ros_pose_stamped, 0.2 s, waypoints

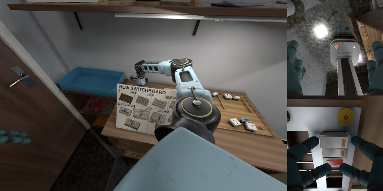R 469 -555 67, 0 -3 -100, 42 -91 3, 50, tips 19 -33 131, 19 33 131, -19 14 109, -19 -13 109. L 523 142 271, 0 0 -100, 0 -100 0, 112, tips 19 66 131, 19 -66 131, -19 -66 131, -19 66 131. Base. Head -54 46. Camera 101 -67 623, 40 -57 -72, -81 -58 0
right_pose: {position: {x: 0.4689, y: -0.5551, z: 0.0669}, orientation: {x: 0.976, y: 0.216, z: -0.003, w: 0.014}}
right_gripper: {position: 0.0498}
right_thumb: {thumb_x: 0.0187, thumb_y: -0.0329, thumb_z: 0.1308}
right_index: {index_x: 0.0186, index_y: 0.0331, index_z: 0.1312}
right_middle: {middle_x: -0.0186, middle_y: 0.0139, middle_z: 0.1087}
right_ring: {ring_x: -0.0186, ring_y: -0.0134, ring_z: 0.1090}
left_pose: {position: {x: 0.5228, y: 0.1416, z: 0.2707}, orientation: {x: -1.000, y: 0.000, z: 0.001, w: 0.001}}
left_gripper: {position: 0.1117}
left_thumb: {thumb_x: 0.0186, thumb_y: 0.0661, thumb_z: 0.1310}
left_index: {index_x: 0.0186, index_y: -0.0661, index_z: 0.1310}
left_middle: {middle_x: -0.0186, middle_y: -0.0661, middle_z: 0.1310}
left_ring: {ring_x: -0.0186, ring_y: 0.0661, ring_z: 0.1310}
base: {forward: 0.0000, left: 0.0000, turn_left: 0.000}
head: {pan: -0.949, tilt: 0.799}

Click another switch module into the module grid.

right_pose: {position: {x: 0.4691, y: -0.5547, z: 0.0842}, orientation: {x: 0.977, y: 0.213, z: 0.001, w: 0.023}}
right_gripper: {position: 0.0496}
right_thumb: {thumb_x: 0.0187, thumb_y: -0.0327, thumb_z: 0.1307}
right_index: {index_x: 0.0186, index_y: 0.0327, index_z: 0.1312}
right_middle: {middle_x: -0.0186, middle_y: 0.0140, middle_z: 0.1086}
right_ring: {ring_x: -0.0186, ring_y: -0.0133, ring_z: 0.1090}
left_pose: {position: {x: 0.5229, y: 0.1416, z: 0.2706}, orientation: {x: -1.000, y: 0.000, z: 0.001, w: 0.001}}
base: {forward: 0.0001, left: 0.0000, turn_left: 0.001}
head: {pan: -0.946, tilt: 0.799}
